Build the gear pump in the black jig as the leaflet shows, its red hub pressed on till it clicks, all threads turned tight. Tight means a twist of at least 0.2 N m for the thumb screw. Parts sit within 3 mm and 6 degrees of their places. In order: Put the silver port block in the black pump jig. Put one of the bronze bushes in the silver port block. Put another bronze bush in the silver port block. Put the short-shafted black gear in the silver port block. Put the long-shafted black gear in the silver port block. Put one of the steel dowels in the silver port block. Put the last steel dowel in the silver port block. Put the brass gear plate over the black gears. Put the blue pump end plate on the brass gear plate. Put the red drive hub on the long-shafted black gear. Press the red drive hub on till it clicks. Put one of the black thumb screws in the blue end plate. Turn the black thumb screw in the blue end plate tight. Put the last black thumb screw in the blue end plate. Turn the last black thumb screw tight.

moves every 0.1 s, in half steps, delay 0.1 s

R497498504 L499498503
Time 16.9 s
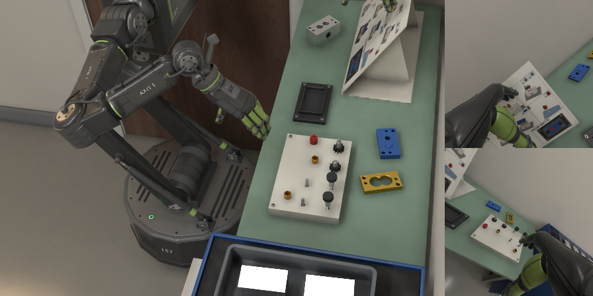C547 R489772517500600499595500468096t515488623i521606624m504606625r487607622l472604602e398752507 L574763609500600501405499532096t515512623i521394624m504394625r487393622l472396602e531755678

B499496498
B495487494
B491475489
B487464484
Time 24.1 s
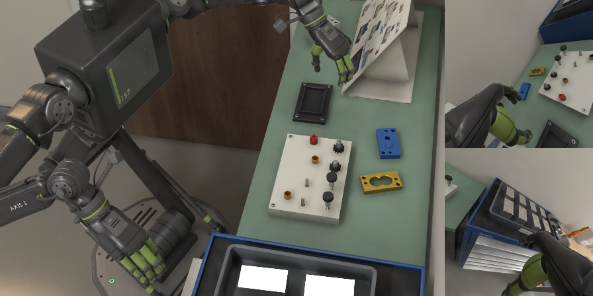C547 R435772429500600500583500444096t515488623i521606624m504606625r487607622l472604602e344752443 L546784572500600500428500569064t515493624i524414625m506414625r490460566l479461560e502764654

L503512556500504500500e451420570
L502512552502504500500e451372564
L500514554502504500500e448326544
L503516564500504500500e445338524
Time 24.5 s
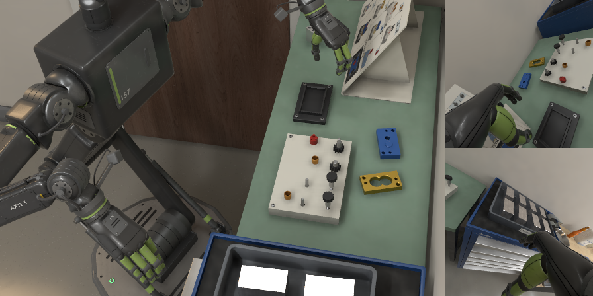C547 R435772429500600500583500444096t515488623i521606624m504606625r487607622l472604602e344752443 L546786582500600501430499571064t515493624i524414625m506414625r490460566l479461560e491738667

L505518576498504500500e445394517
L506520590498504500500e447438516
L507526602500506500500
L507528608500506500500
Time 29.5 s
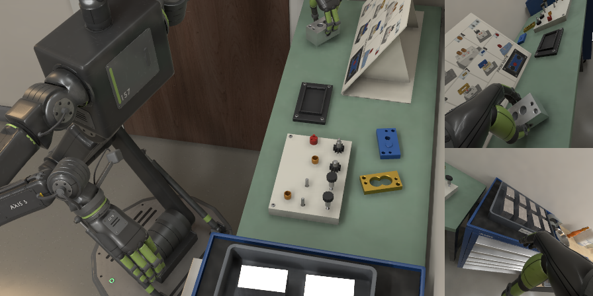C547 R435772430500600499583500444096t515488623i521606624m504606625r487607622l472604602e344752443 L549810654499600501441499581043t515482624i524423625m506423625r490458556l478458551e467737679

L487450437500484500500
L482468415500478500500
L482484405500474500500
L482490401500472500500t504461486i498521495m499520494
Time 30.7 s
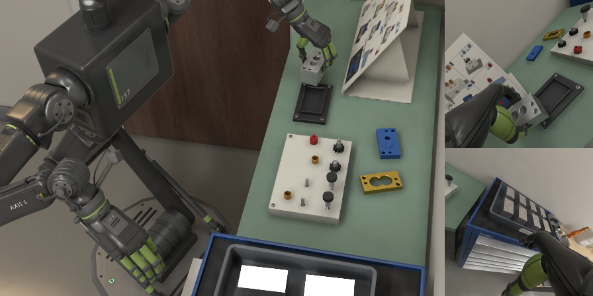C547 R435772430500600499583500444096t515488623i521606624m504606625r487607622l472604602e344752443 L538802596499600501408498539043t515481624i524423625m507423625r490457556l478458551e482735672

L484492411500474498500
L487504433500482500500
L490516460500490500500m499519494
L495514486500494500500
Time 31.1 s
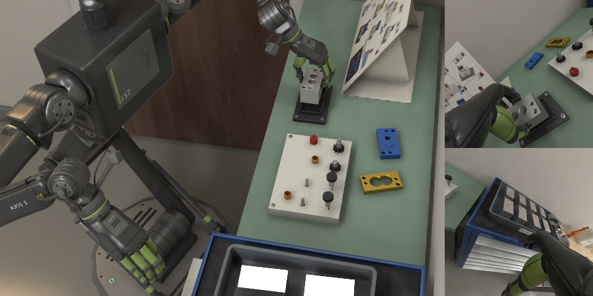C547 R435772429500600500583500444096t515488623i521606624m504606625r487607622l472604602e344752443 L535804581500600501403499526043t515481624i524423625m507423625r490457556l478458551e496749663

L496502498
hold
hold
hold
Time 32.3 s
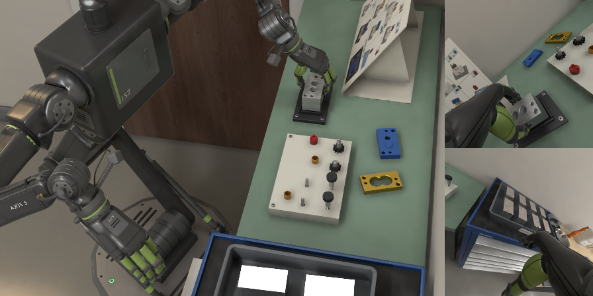C547 R435772429500600500583500444096t515488623i521606624m504606625r487607622l472604602e344752443 L536808581500600503403499525043t515482624i524423626m506423625r490457556l478458551e498752661

L498506500
L500508500t504463488
L500506502
hold
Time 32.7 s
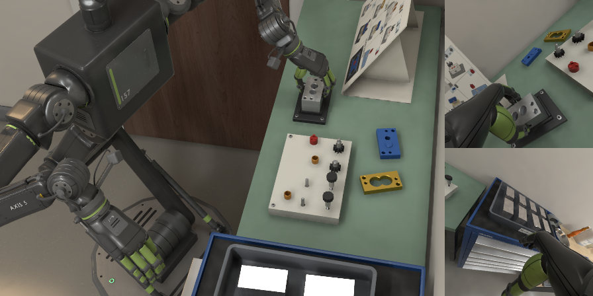C547 R435772429500600500583500444096t515488623i521606624m504606625r487607622l472604602e344752443 L536810581500600503403500525043t515482624i524423626m506423625r490457556l478458551e498752661

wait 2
L498504500t503472492i499514497m499514496
Lt501490498i500505499m500505499
Lt500501500i500499500m500499500
Lt500503500i500497500m500497500
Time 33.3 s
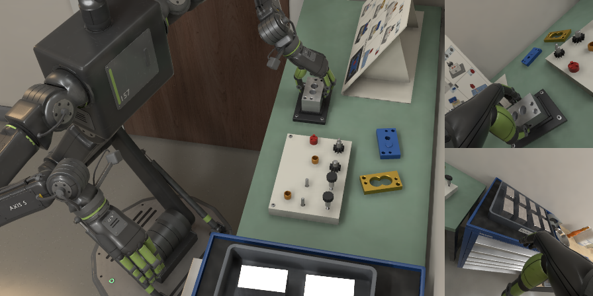C547 R435772429500600500583500444096t515488623i521606624m504606625r487607622l472604602e344752443 L536810581501600503403500525046t515483624i524422625m506422625r490457556l478458551e498752661

Lt500504500i500495500m500495500
Lt500507500i500493500m500493500r500502503l500502504
L500498502t500505500i500497500m500497500r500503504l500501503
Lt500501500i500501500m500501500r500501505l501502505
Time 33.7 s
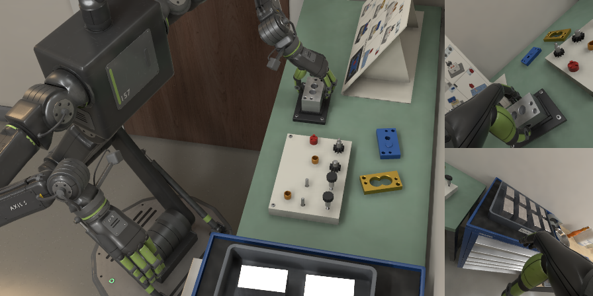C547 R435772429500600500583500444096t515488623i521606624m504606625r487607622l472604602e344752443 L536811581500600503403499525059t515490624i524416625m506416625r490459559l478460553e498753661

L500496502i500503500m500503500r500501503
L498486500l500500502
L498472500t500499500r500500502l500500502
L498462500r500500502
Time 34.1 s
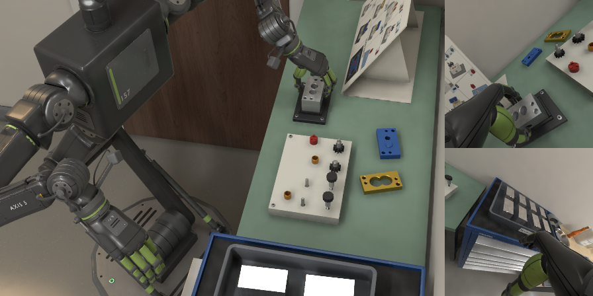C547 R435772429500600500583500444096t515488623i521606624m504606625r487607622l472604602e344752443 L536807581501600503403500525055t515488624i524418625m506418625r490460563l478460557e498752661

L498456496t500494500i500506500m500506500r500500504l501501503
L491460468500496500500t500488500i500512500m500512500
L481470437500492500500t500488500i500511500m500511500e553542438
L476484413500490500500t501491499i499504499m500504499r500500499e568554407
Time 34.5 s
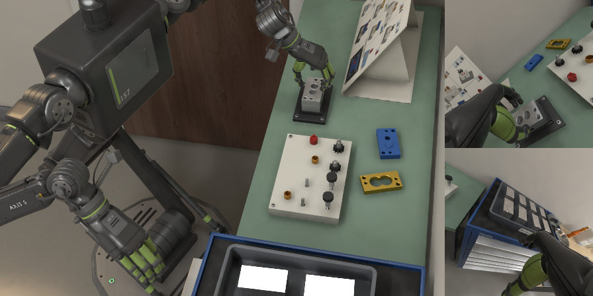C547 R435772430500600499583500444096t515488623i521606624m504606625r487607622l472604602e344752443 L533800572501600503402500521032t515477624i524430625m506430625r490460566l479461559e503756655

L476496403500490500500t500499500i500502500m500502500r500500501
L474502401500488502500t501493498i499506499m500505498r500500499
L472502403498488500500t502479494i499513497m500513496r500500498l500499498
L472502403498488500500t500495500i500502500m500502500r499500500l500499500
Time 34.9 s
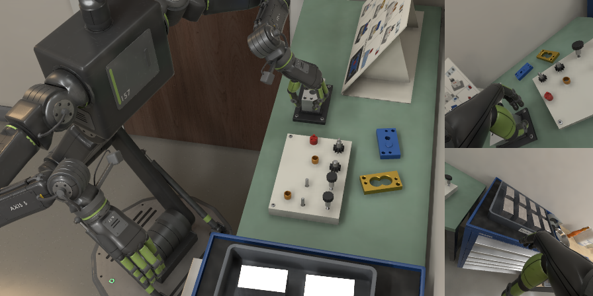C547 R435772429500600500583500444096t515488623i521606624m504606625r487607622l472604602e344752443 L528800553500600503401499513016t516468622i523436624m506436623r490460565l479461559e515767629

L472502403500488500500t499508502i501495501m500495502r500500501l500500501e531506378
L472502403500490500500e527476383
L474500405498490500500m500497501e521458389
L472502405498490500500e513452391
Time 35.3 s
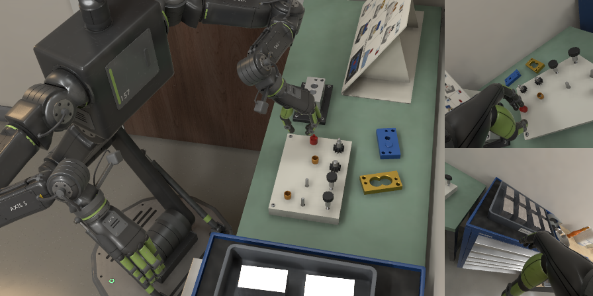C547 R435772429500600500583500444096t515488623i521606624m504606625r487607622l472604602e344752443 L522801531500600502400499505028t515475624i524432625m506431625r490460566l479461560e521765603

L472500405498488500500e503448390
L472500405498488500500e493446390
L472500405498490500500e483446393
L474500407498490500500e475442399
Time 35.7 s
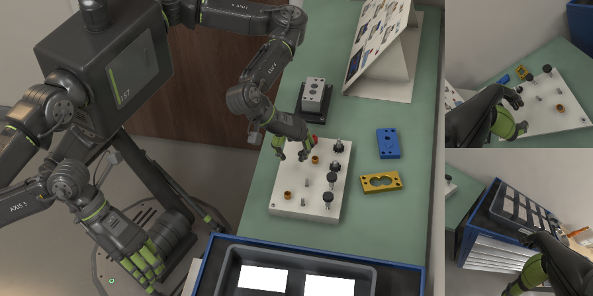C547 R435772429500600500583500444096t515488623i521606624m504606625r487607622l472604602e344752443 L515802507500600502400500495029t515475624i524431625m506431625r490460566l479461560e519753579

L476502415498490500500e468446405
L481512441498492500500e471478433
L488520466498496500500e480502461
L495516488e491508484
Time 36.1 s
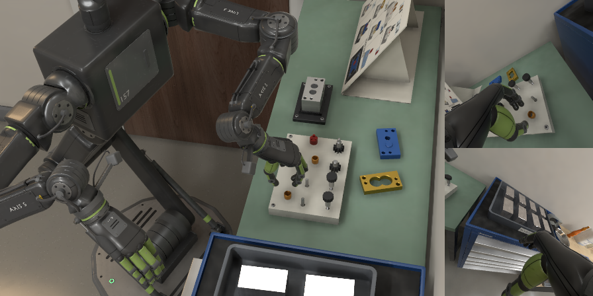C547 R435772429500600500583500444096t515488623i521606624m504606625r487607622l472604602e344752443 L512805495500600501400500490029t515475624i524431625m506431625r490460566l479461560e513747564

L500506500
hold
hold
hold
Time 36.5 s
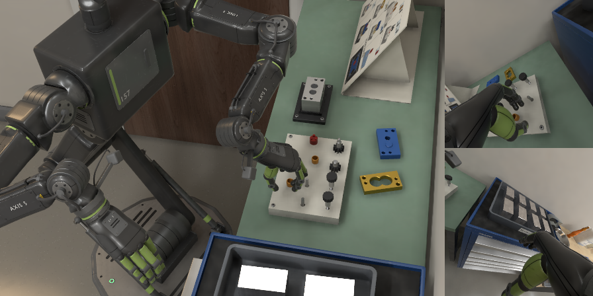C547 R435772429500600500583500444096t515488623i521606624m504606625r487607622l472604602e344752443 L512806495500600501400500490029t515475624i524431625m506431625r490460566l479461560e513748564

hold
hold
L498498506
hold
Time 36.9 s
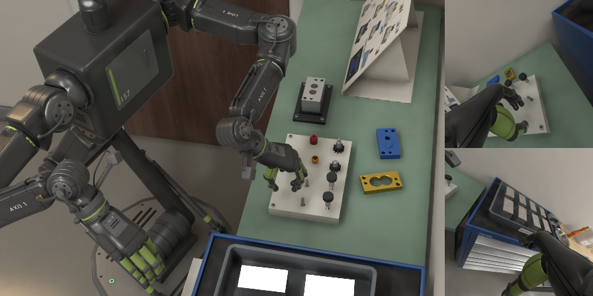C547 R435772429500600500583500444096t515488623i521606624m504606625r487607622l472604602e344752443 L512806495500600501400500490029t515475624i524431625m506431625r490460566l479461560e513748564

hold
hold
L507496524500514500500
L512496544500528500500
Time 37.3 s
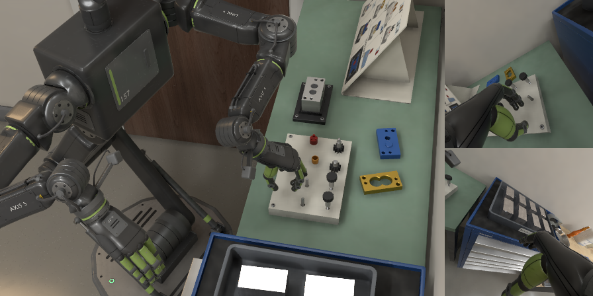C547 R435772429500600500583500444096t515488623i521606624m504606625r487607622l472604602e344752443 L513806497500600501400500495029t515475624i524431625m506431625r490460566l479461560e514747567

L515496555500536500500
L515498557500538500500
L515498555500536500500
L514498553500536500500e520486583
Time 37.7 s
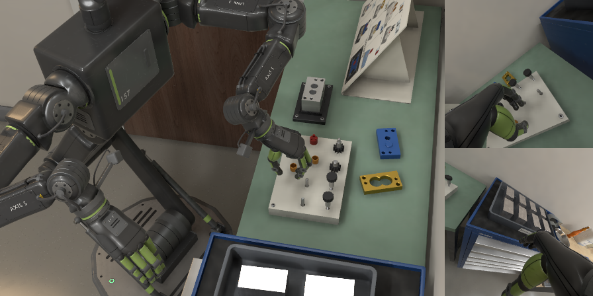C547 R435772429500600500583500444096t515488623i521606624m504606625r487607622l472604602e344752443 L516806510500600501403500525029t515475624i524431625m506431625r490460566l479461560e521746584

L514498549500534500500
L512496544500528500500
L505498528500518500500
L501498512
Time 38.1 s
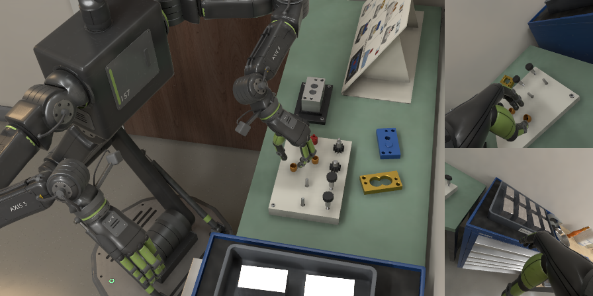C547 R435772429500600500583500444096t515488623i521606624m504606625r487607622l472604602e344752443 L518805517500600501409500542029t515475624i524431625m506431625r490460566l479461560e523744598

hold
hold
L498514502t500496500i500504500m500504500
L498528504i500501500m500502500l500500499
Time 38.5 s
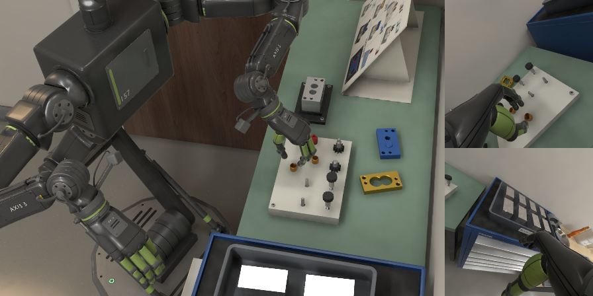C547 R435772429500600500583500444096t515488623i521606624m504606625r487607622l472604602e344752443 L518808517500600502409499542025t515474624i524433625m506433625r490460566l479461560e523745598

L498530504i500503500m500503500l501500500
L498524502t500497499m500502499l500500499
L498518502t500497500i500503500m500503500l500500501
L500510502i499500500m500502500l500499500
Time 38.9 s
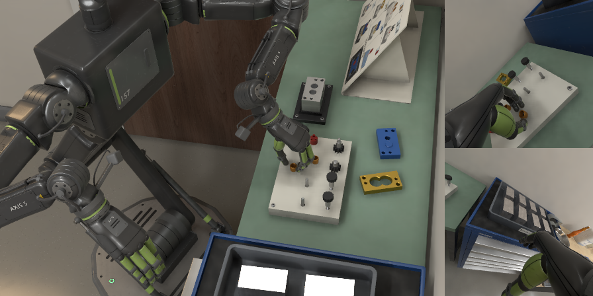C547 R435772429500600500583500444096t515488623i521606624m504606625r487607622l472604602e344752443 L518812517500600501409499542019t515470624i524435625m506436625r490460566l479461559e523748597

Lt501492498i499503499m500504499r500500498l500499498
Lt499500500i500501500m500501500r499500500l501500500
Lt500496499i500503500m500502499r500500499l500500499
Lt500493498i500504499m500505498r500500497l500500498
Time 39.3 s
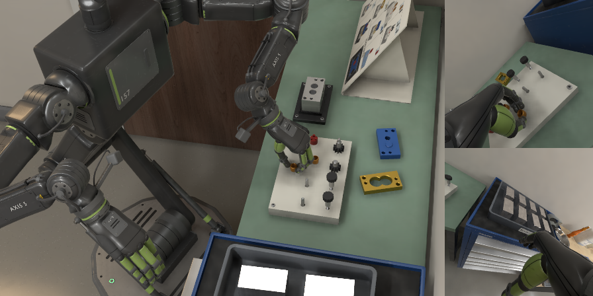C547 R435772429500600500583500444096t515488623i521606624m504606625r487607622l472604602e344752443 L518813517500600501409499541015t515467623i523437625m506438625r490460565l479461559e523749597

Lt500495499i500503499m500503499l501500497
Lt500498500i500501500r500500497l501499498
Lt500497499m500503499r500500497l501499498
Lt500494499i499502500m500504499l500500498
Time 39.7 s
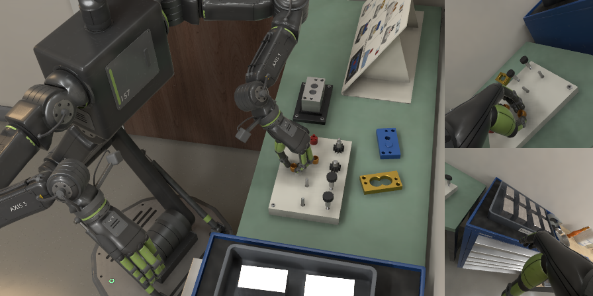C547 R435772429500600500583500444096t515488623i521606624m504606625r487607622l472604602e344752443 L518813517500600501409499541012t516466623i523439625m506438625r490460561l479460556e523749597

Lt500493498r500500497l500500498
L500496504t500492498i500504499m500506498l500500498
L500482504i500504499r500499498l500499498
L500464506r500499498l500499498e502478508
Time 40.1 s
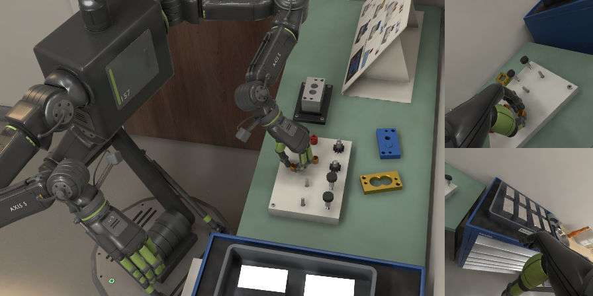C547 R435772429500600500583500444096t515488623i521606624m504606625r487607622l472604602e344752443 L518812517500600501409500541011t516465623i524440625m507439625r490460558l479459553e523748598

L505456526e503468528
L510456552r500499499l500499499
L518468577
L522482593
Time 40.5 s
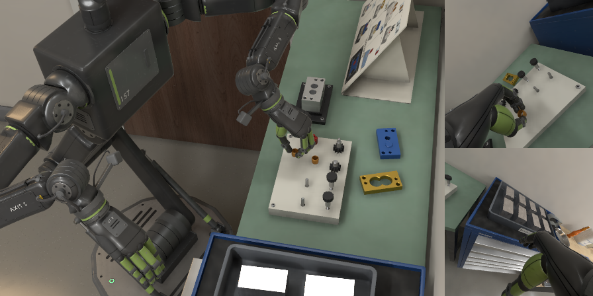C547 R435772429500600500583500444096t515488623i521606624m504606625r487607622l472604602e344752443 L521804527500600501409500541011t516465623i524440625m507439625r490458557l478458551e523743609

L526490599r499499499
L526490599498500500500
L524490597e461496612
L524490597e453492606
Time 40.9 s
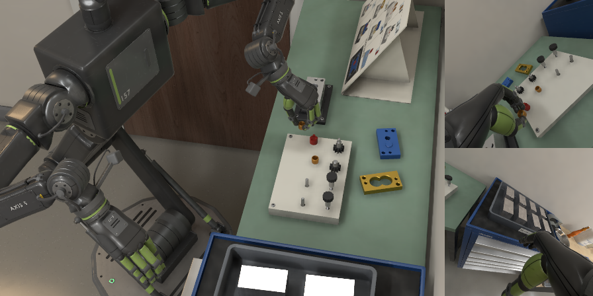C547 R435772429500600500583500444096t515488623i521606624m504606625r487607622l472604602e344752443 L526802548500600500409500541011t516465623i524440625m507439625r490458556l478458551e517743634

L524490597
L526492597
L526492595
L522494589
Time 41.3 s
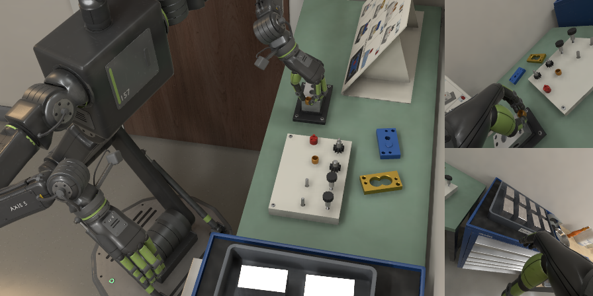C547 R435772429500600500583500444096t515488623i521606624m504606625r487607622l472604602e344752443 L532800568500600500409500541011t516465623i524440625m507439625r490458556l478458551e504743655

L515506563r500499500
L510518538
L505516516502498500500
hold
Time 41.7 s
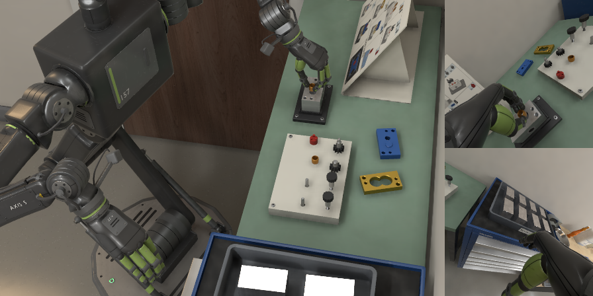C547 R435772429500600500583500444096t515488623i521606624m504606625r487607622l472604602e344752443 L535802578500600500409500541011t516465623i524440625m507439625r490457556l478458551e496744663

hold
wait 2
L500498502
L500500502
L500504500502500498500
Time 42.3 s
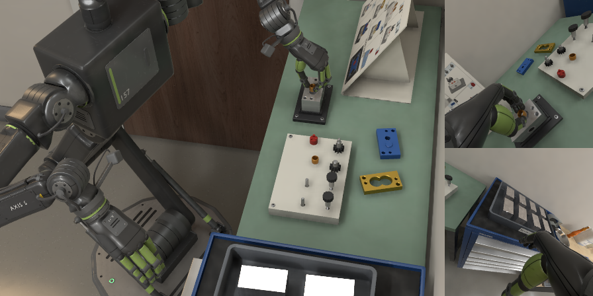C547 R435772429500600500583500444096t515488623i521606624m504606625r487607622l472604602e344752443 L535803578500600501409500541011t516465623i524440625m507439625r490457556l478458551e496744663

L500508500
L500508500
L500510502
L500510502
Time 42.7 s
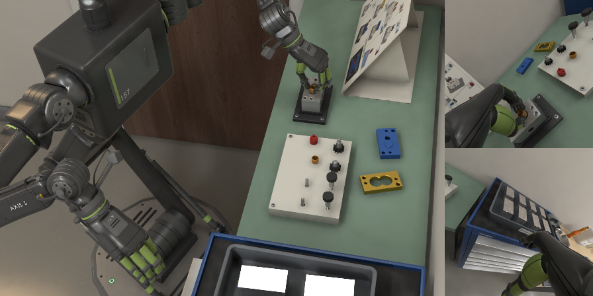C547 R435772429500600500583500444096t515488623i521606624m504606625r487607622l472604602e344752443 L535804578501600502409500541011t516465623i524440625m507439625r490457556l478458551e497745662

L500506500
hold
hold
Lt500493498i500502499m499504499
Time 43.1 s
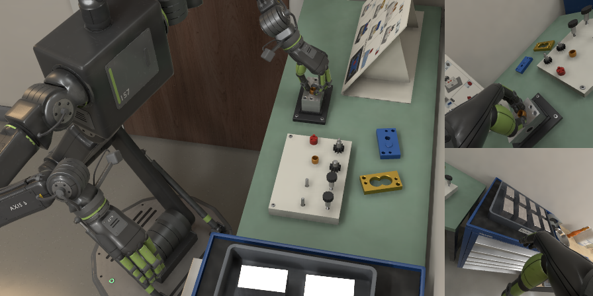C547 R435772429500600500583500444096t515488623i521606624m504606625r487607622l472604602e344752443 L535806578501600502409500541011t516466623i524440625m507439625r490457556l478458551e497745662

Lt500498500i500501500m500501500
Lt500501500i500499500m500499500
L498502502t500503500i500497500m501497499
Lt500503500
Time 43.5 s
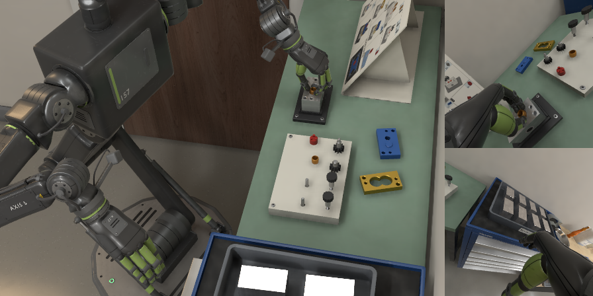C547 R435772429500600500583500444096t515488623i521606624m504606625r487607622l472604602e344752443 L535806578501600502409500541013t516466623i524439625m507437625r490457556l478458551e497745662

hold
L500498502
L500486502t500503500
L500474498t500507501i500496501m500496501r500501501l500501501
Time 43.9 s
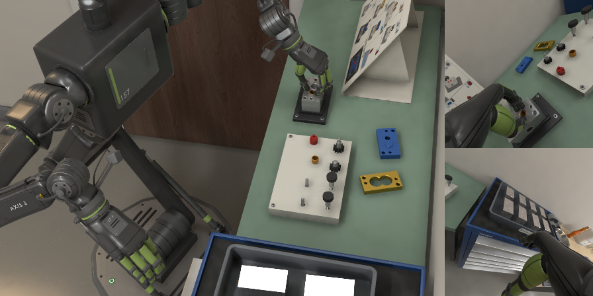C547 R435772429500600500583500444096t515488623i521606624m504606625r487607622l472604602e344752443 L535805578500600502409500541017t515468623i524437625m507436624r490457556l478458551e497745662

L497470480i500495501m499496501r500500503
L496474460r500501504l500501503
L497484428500502500500t500502500i500498500m499498500r500503504l501502506
L498496402i500499500m500499500r500503504e574488411
